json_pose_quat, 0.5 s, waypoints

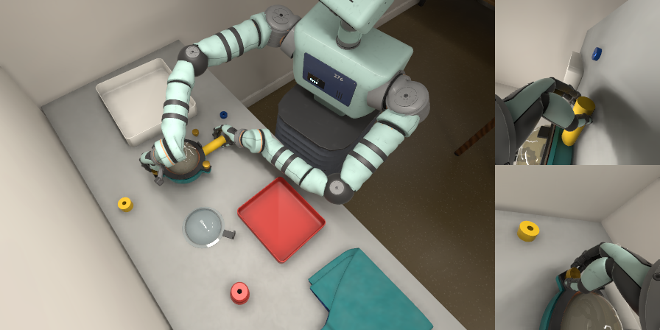R 658 -256 88, 0 1 -100, 26 -97 -1, 19, tips 13 24 104, 18 55 105, 3 56 105. L 406 -214 21, 36 -38 -85, 17 92 -34, 25, tips 15 -19 104, 20 -56 105, 6 -57 105. Base. Camera 810 274 979, -36 -32 -88, -67 74 1
{"right": {"position": [0.658, -0.256, 0.088], "rotation": [0.003, -0.991, -0.132, 0.000], "gripper": 0.019, "thumb": [0.013, 0.024, 0.104], "index": [0.018, 0.055, 0.105], "middle": [0.003, 0.056, 0.105]}, "left": {"position": [0.406, -0.214, 0.021], "rotation": [0.198, 0.049, 0.960, -0.189], "gripper": 0.025, "thumb": [0.015, -0.019, 0.104], "index": [0.020, -0.056, 0.105], "middle": [0.006, -0.057, 0.105]}, "base": [0.000, 0.000, 0.000]}

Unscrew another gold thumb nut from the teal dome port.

{"right": {"position": [0.657, -0.255, 0.088], "rotation": [0.005, -0.808, -0.590, 0.000], "gripper": 0.004, "thumb": [0.013, 0.039, 0.100], "index": [0.017, 0.043, 0.102], "middle": [0.004, 0.051, 0.103]}, "left": {"position": [0.405, -0.215, 0.021], "rotation": [0.198, 0.050, 0.960, -0.190], "gripper": 0.010, "thumb": [0.022, -0.072, 0.066], "index": [0.015, -0.020, 0.083], "middle": [0.004, -0.035, 0.094]}}
